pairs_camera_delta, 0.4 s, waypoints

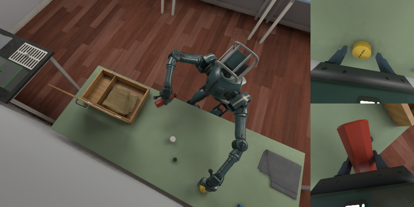R 78 -22 1390, -3 33 94, -48 -83 27, 59. L 375 643 1241, -12 63 76, 90 39 -18, 86. Base. Camera 2235, -1 -40 -91

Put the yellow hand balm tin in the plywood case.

R: position x=+0 y=+0 z=+0 grip=-6 | L: position x=-3 y=+13 z=+13 rotation rx=-0.1 ry=+0.0 rz=+0.0 grip=-3 | base forward=+0 left=+0 turn_left=+0.0
